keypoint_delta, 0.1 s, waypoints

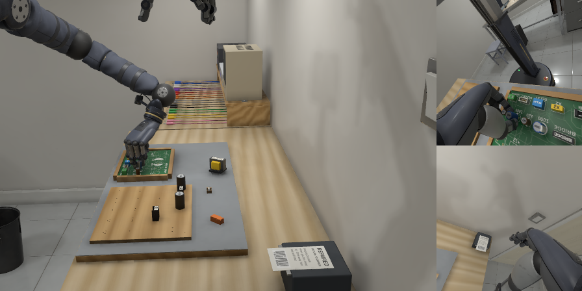R -72 57 813, 0 100 0, 96 0 -27, 96, tips 15 -12 123, 21 106 124, 4 106 125, -13 107 122, -28 104 102. L -253 529 1327, 0 100 0, 67 0 74, 4, tips 15 -32 125, 16 -58 126, 7 -44 67, -10 -41 59, -22 -41 53. Camera 585, -1 34 94, 100 2 0

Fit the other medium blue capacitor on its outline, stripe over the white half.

R500500500501500500501500501 L500501502497501494503500501t500494498i501507498m500500500r500500501l501501502
